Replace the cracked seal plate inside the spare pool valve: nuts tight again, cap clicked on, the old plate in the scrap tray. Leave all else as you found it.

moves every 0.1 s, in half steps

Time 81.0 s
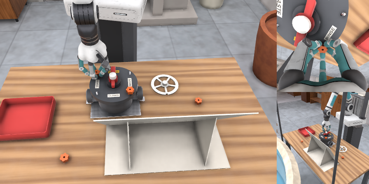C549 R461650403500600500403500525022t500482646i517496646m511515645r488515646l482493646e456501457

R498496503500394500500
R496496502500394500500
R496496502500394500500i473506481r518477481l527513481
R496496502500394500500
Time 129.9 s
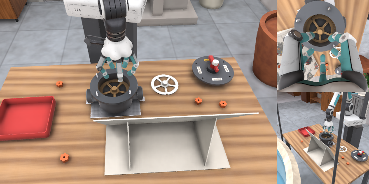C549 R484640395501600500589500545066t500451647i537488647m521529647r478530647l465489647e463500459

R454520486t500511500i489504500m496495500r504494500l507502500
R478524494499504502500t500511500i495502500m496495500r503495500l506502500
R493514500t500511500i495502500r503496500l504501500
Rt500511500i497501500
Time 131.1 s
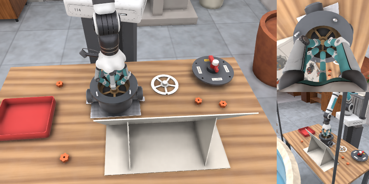C549 R478653393500600500591500542032t500475646i522493645m513519645r486519645l478493646e464505449

R499544502
R499536502
R498524503t500501500i500500501m499499500r501499500l502501500
R498514503t500505500i496502501m497496500r503496500l505502500
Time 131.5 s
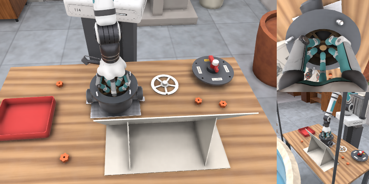C549 R478660393500600500591500542037t500473646i525492646m515521646r485521646l475492647e465509442

R499506502t500508500i493503500m495493500r505493500l509503500
R499502502t500510500i490504500m494491500r506491500l510503500
Rt500510500i494502500m496494500r506492500l506502500
Rt500505500i495502500m497496500r503496500l506502500
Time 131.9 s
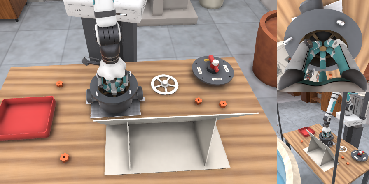C549 R478661393500600500591500542019t500483648i517495648m510515648r490514648l484495648e466509441

Rt500504497i493502496m496494496r504495496l507502496
Rt500512492i481506488m488484488r511485488l519506488
Rt500520487i471509479m482475479r517476479l529509478
Rt500522485i469510476m481474476r518475477l531510475
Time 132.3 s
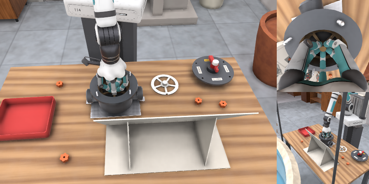C549 R478661393500600500591500542016t500484646i516495647m509513646r491513646l485495647e466509441

Ri470510477m482474477l530510477
R499488502t500521486r518476478
R499470502l530509477
R499454502
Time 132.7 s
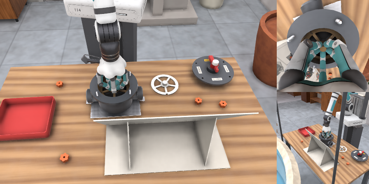C549 R478657393500600500591500542016t500484646i516495646m509513646r491512646l486495646e465508443

R498444503
R491434499
R478424494
R456424487
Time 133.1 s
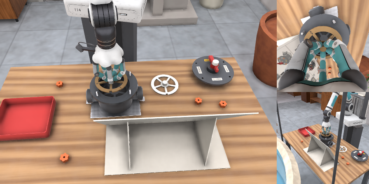C549 R475643392500600499591500542016t500484646i516495646m509513646r491512646l486495646e462502454

R431436482
R411456474
R396476467
R385494466
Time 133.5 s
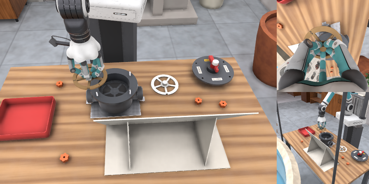C549 R456635386501600500591500542016t500484646i516495646m509513646r491512646l486495646e455500458

R382506464
R382518464
R384526465
R385532466
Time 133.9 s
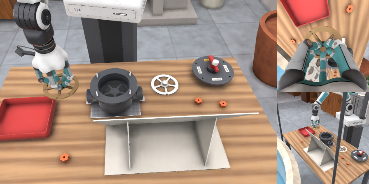C549 R431639378501600500591499542016t500484646i516495646m509513646r491512646l486495646e446504450

R387538467
R389544468
R391550467
R399554469
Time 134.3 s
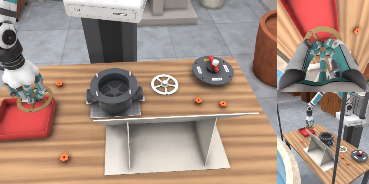C549 R408649370501600500591499542016t500484646i516495646m509513646r491512646l486495646e435513439

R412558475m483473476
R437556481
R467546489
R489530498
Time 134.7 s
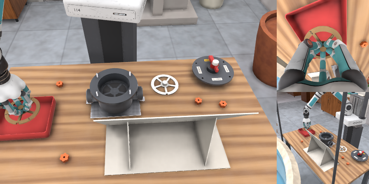C549 R396660366501600500591499542016t500484646i516495646m509513646r491512646l486495646e426522431

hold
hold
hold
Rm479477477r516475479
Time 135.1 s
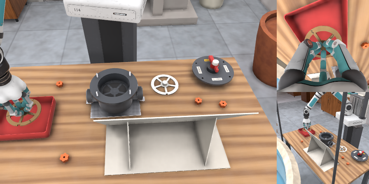C549 R396660367500600500591500542002t500490642i509495643m508505642r498508641l493498642e426523430

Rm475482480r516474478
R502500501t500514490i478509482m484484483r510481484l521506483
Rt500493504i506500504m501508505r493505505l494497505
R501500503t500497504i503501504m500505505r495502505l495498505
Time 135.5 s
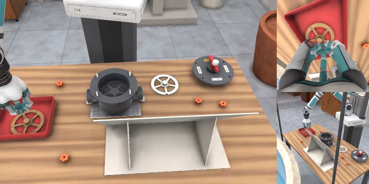C549 R397661367500600500591500542007t500488644i511495645m508508644r495510644l491497644e426523430

Rm499504504
R499498502t500503498i493503496m495495496r503494497l507502496
Rt500499500i501500500m500501500r499501500l498499500
R513492506t500495500i506499500m503505500r496505500l494498500
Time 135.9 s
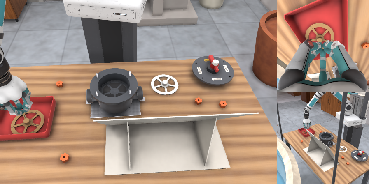C549 R397661367500600500591500542010t500486645i512496646m508510646r493510646l489496646e426523430

R529484513t500491501i510498501m506508501r494508501l490497501
R558476524t500490501i511497501m506509501r493509501l489497501
R587472534t500490501i510496501m507509501r493509501l489497501
R606468541i507497500
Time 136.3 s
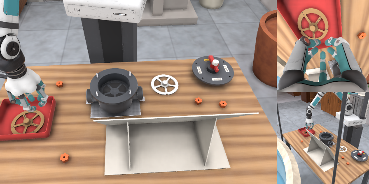C549 R411656372500600500591500542034t500475647i523492647m514520647r485520647l477493647e432517434

R614468543m503504500
R616472544l498499500
R616474544i501500500
R616476544
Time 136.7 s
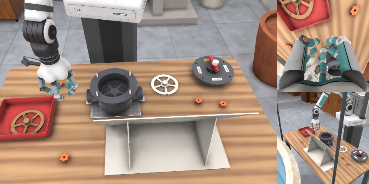C549 R436650381499600499591501541039t500473647i526491646m516522647r484522647l474492647e445508443

R616478544
R617480545
R617480545
R616482544
